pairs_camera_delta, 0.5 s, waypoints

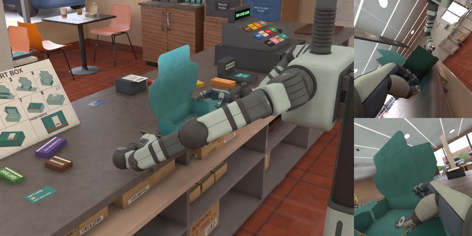R 134 -72 1774, -56 49 -67, -82 -45 36, 75, tips 12 -4 104, 18 84 105, 3 83 105, -9 83 102. L -69 114 1496, 34 40 85, -33 90 -29, 6, tips 13 -30 105, 17 -48 105, 4 -49 105, -11 -49 102. Base. Camera 1654, -2 -92 -39

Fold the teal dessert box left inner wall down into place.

R: position x=+1 y=+11 z=+5 rotation rx=-1.3 ry=+0.7 rz=-1.4 grip=+1 thumb thumb_x=-1 thumb_y=-1 thumb_z=+0 index index_x=+0 index_y=+0 index_z=+0 middle middle_x=+0 middle_y=+0 middle_z=+0 ring ring_x=-11 ring_y=-3 ring_z=+1 | L: position x=+21 y=-25 z=+30 rotation rx=+1.4 ry=-0.3 rz=-0.8 grip=+10 thumb thumb_x=+0 thumb_y=+4 thumb_z=+0 index index_x=+0 index_y=-4 index_z=+0 middle middle_x=+0 middle_y=-5 middle_z=+0 ring ring_x=+0 ring_y=-5 ring_z=+0 | base forward=+0 left=+0 turn_left=+0.0
